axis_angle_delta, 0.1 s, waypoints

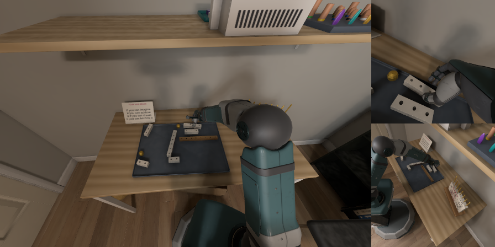R 539 398 810, -8 23 -97, 94 33 0, 33, tips 15 23 124, 23 71 125, 6 70 125. Base. Head 26 49. Camera 11 207 1437, 60 28 -75, 43 -90 0

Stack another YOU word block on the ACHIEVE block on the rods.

position: 0.1 0.0 -0.9; rotation: -0.02 -0.24 -0.97 0.3; gripper: 3.5; thumb: 0.0 -0.1 0.0; index: 0.0 0.0 0.0; middle: 0.0 0.0 0.0
base: 0.0 0.0 0.0
